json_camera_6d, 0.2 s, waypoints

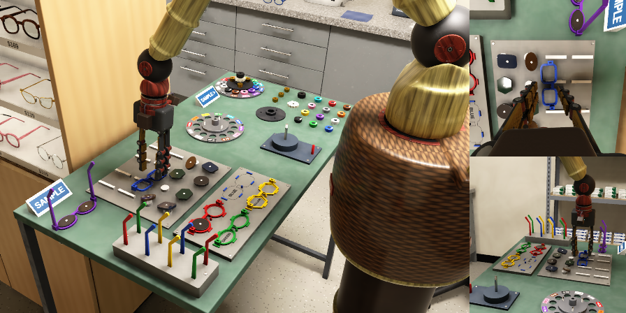R -218 27 1225, -11 87 47, -88 -31 36, 46. Base. Camera 754, 3 -83 -55
{"arm": {"position": [-0.218, 0.027, 1.225], "rotation": [-0.461, 0.377, -0.803, -0.881, -0.306, 0.362], "gripper": 0.046}, "base": [0.000, 0.000, 0.000]}

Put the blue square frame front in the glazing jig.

{"arm": {"position": [-0.220, 0.032, 1.228], "rotation": [-0.461, 0.377, -0.803, -0.880, -0.305, 0.363], "gripper": 0.046}, "base": [0.000, 0.000, 0.000]}
